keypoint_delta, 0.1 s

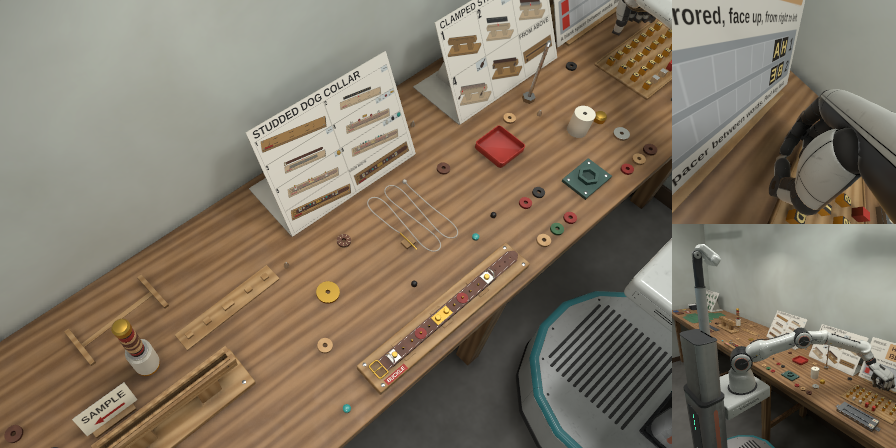R 883 1329 1558, 4 100 6, 64 -8 77, 0, tips 25 51 155, 26 78 157, 10 61 93, -14 58 83, -31 59 75. Base. Camera 1361, 0 85 53, 100 0 0

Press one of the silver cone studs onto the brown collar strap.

R496476492499501500499501500t500506497i501494497m500501498r500501498l500501498 B500500500
